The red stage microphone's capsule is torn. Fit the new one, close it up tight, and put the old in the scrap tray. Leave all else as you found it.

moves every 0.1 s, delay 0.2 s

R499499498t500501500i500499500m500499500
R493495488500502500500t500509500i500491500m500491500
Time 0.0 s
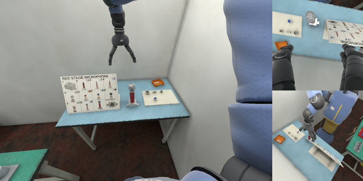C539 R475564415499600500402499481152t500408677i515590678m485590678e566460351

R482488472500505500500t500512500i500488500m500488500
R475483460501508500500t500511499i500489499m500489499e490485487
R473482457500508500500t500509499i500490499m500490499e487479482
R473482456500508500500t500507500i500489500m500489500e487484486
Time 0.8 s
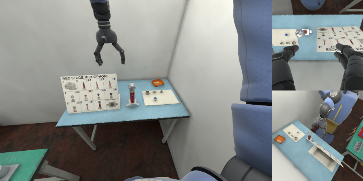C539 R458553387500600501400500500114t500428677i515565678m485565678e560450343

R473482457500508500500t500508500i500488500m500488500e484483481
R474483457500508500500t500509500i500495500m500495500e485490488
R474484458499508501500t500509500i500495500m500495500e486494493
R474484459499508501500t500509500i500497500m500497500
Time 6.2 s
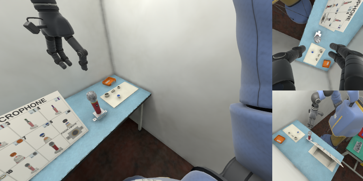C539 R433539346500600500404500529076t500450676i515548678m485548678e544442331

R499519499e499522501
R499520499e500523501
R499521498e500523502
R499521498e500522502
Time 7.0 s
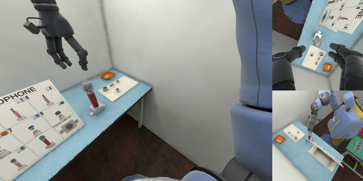C539 R433539346500600500404500529076t500450676i515548678m485548678e544442331

R499521498e500522501
R499520498e500521501
R500518499e500520500
R500513499e500519498
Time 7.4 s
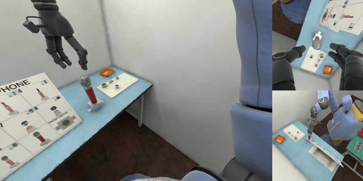C539 R433539346500600500404500529076t500450676i515548678m485548678e544441331

R499507499e500513498
hold
hold
hold
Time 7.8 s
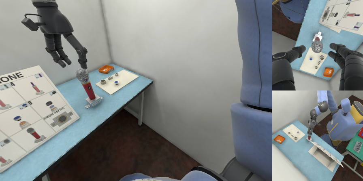C539 R433536346500600500404500529076t500450676i515548678m485548678e544439330

hold
hold
R503517505t500501500
R506533510t500507500i500495500m500495500
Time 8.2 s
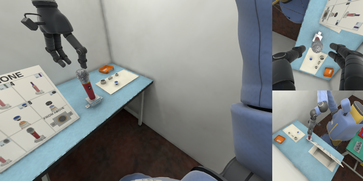C539 R433537346500600500404500529076t500450676i515548678m485548678e544440330

R505536509t500504500i500497500m500497500e503518521
R501528503t500508500i500494500m500494500e500513515
R499520498t500516497i500487498m500487498e499510511
R499513498500500500500t500499500i500499500m500499500e499508509
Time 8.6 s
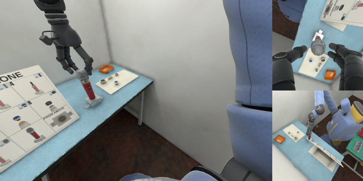C539 R435550349500600500404500529067t500455676i515545678m485545678e545446337

R500507499i500503501m500503501
hold
hold
Ri500501500m500501500
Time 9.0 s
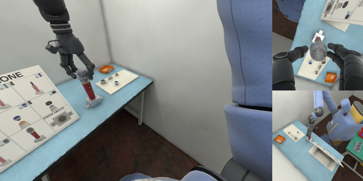C539 R435554349500600500404500529066t500455676i515543678m485543678e545448340

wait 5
R499499500t500505501i500495500m500495500
hold
R499500500500499500500t500505500i500495500m500495500
Rt500506500i500495500m500495500
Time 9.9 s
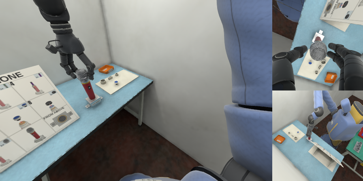C539 R435554350500600500404500529061t500457677i515541678m485541678e545448340

Rt500506500i500494500m500494500
Rt500505500i500494500m500494500
Rt500506500i500494500m500494500
Rt500502499i500499499m500499499
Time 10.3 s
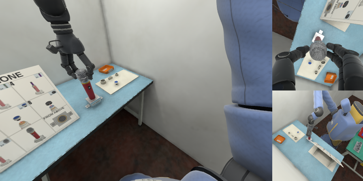C539 R435554350500600500404500528050t500463677i515536679m485536678e545448340

R500499499500499500500t500511497i500492498m500493498
R500499499500498500500t500521494i500485496m500485496
R499499499500495500500t500527491i500479494m500480494
R499498498500490500500
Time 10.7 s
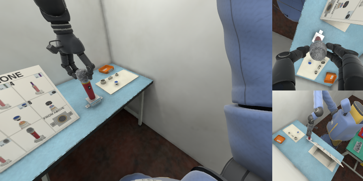C539 R435554350500600500404500527047t500465677i515535678m485534678e545448340

R499498498500484500500t500526491i500478494m500479494
R499498499500477500500e498493492
R499498499500465500500
R499498499500455500500
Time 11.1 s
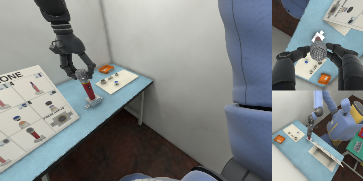C539 R435554350500600499400500505046t500466676i515535678m485534678e545446338

R499498499500451500500e497487484
R499498500500450499500
R499498500501449500500
R499498500500449500500e497487482
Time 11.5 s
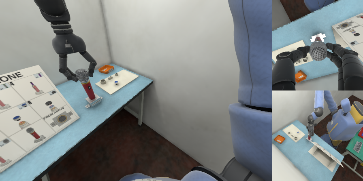C539 R435554350500600500420500440046t500466676i515534678m485534678e543441331

R500498500500449500500
R499498499500449500500e494487481
R499498499500449500500
R498498498500448500500e492487479
